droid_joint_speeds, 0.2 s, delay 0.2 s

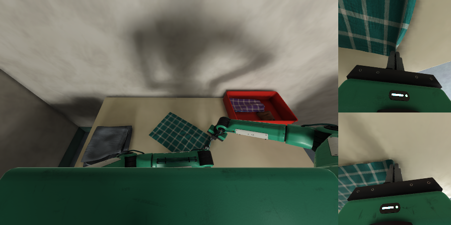R joints 53 54 -98 100 -122 57 95, 455 -315 27, 1 1 -100, -62 -79 -2, 3. L joints 25 -5 -86 87 24 -94 49, 265 -171 27, 0 1 -100, -62 -78 -1, 3. Torso joints 836. Base. Head 0 54. Camera 128 -4 817, 58 0 -82, 0 -100 0

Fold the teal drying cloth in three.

[0.14, -0.08, 0.05, 0.07, 0.09, 0.32, 0.06, 0.98, 0.05, 0.12, 0.13, 0.27, 0.13, -0.12, -0.04, 1.00, 0.000, 0.000, 0.000, 0.00, 0.00, 0.00]
